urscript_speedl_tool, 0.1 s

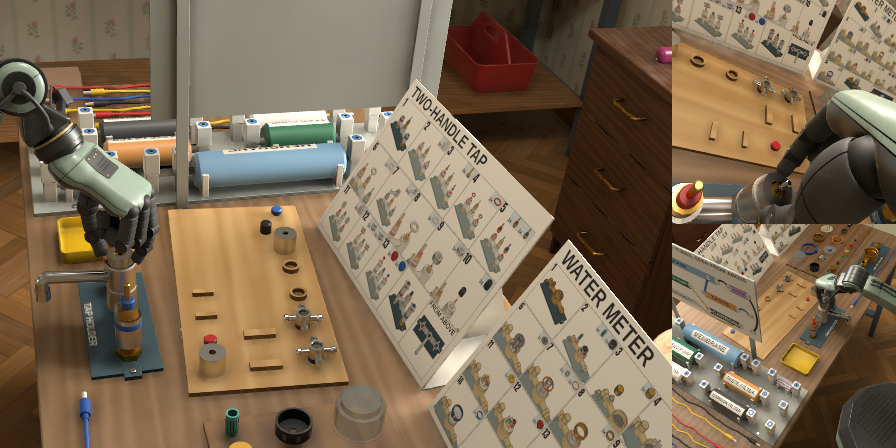R -227 796 1105, -1 100 -1, 98 1 -21, 18, tips 18 30 149, 21 82 150, 8 52 80, -13 49 72. Base. Camera 929, 5 55 83, 100 -9 0

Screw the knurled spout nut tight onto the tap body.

speedl(in_tool([0.011, -0.001, 0.001, 0.04, 0.05, -1.13]), a=5)
rq_move(213)
set_thumb([0.000, 0.000, 0.000])
set_index([0.000, 0.000, 0.000])
set_middle([0.000, 0.000, 0.000])
set_ring([0.000, 0.000, 0.000])
set_base([0.000, 0.000, 0.00])
